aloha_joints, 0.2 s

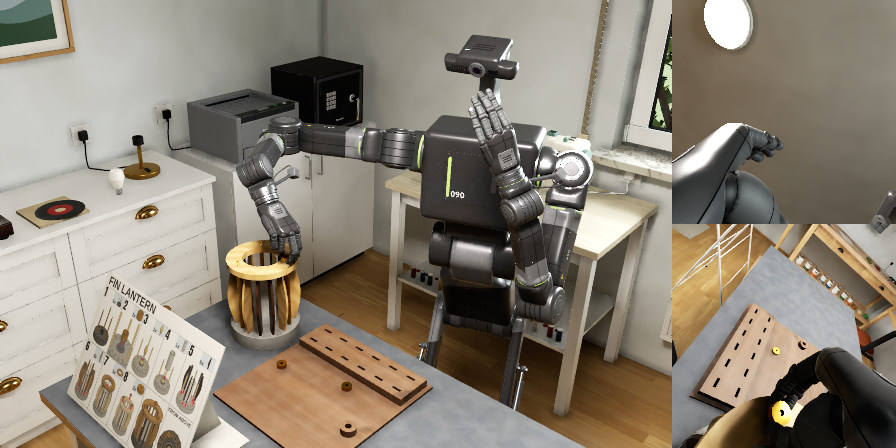R joints 110 89 -107 106 118 -67 -50, 366 -388 1079, -1 -1 -100, 47 88 -1, 17, tips 14 30 124, 24 60 125, 6 62 125, -9 41 58, -21 39 53. L joints 29 -2 -18 136 -60 25 -168, 221 38 1453, -58 -62 53, -64 -4 -76, 96, tips 15 12 123, 21 -106 124, 4 -106 125, -13 -107 122, -28 -104 102. Torso joints 380. Base. Camera 1669 294 1885, -83 -35 -44, -39 92 0
[0.501, -0.030, -0.309, 2.369, -1.050, 0.431, -2.925, 1.00, 0.015, 0.012, 0.123, 0.021, -0.106, 0.124, 0.004, -0.106, 0.125, -0.013, -0.107, 0.122, -0.028, -0.104, 0.102, 1.913, 1.553, -1.868, 1.846, 2.058, -1.175, -0.872, 0.17, 0.014, 0.030, 0.124, 0.024, 0.060, 0.125, 0.006, 0.062, 0.125, -0.009, 0.041, 0.058, -0.021, 0.039, 0.053, 0.380, 0.000, 0.000, 0.000]

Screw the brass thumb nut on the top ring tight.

[0.501, -0.029, -0.309, 2.370, -1.051, 0.430, -2.924, 1.00, 0.015, 0.012, 0.123, 0.021, -0.106, 0.124, 0.004, -0.106, 0.125, -0.013, -0.107, 0.122, -0.028, -0.104, 0.102, 1.890, 1.659, -1.820, 2.037, 1.740, -1.023, -0.284, 0.02, 0.017, 0.044, 0.120, 0.022, 0.052, 0.123, 0.006, 0.055, 0.122, -0.010, 0.042, 0.056, -0.021, 0.041, 0.051, 0.380, 0.000, 0.000, 0.000]
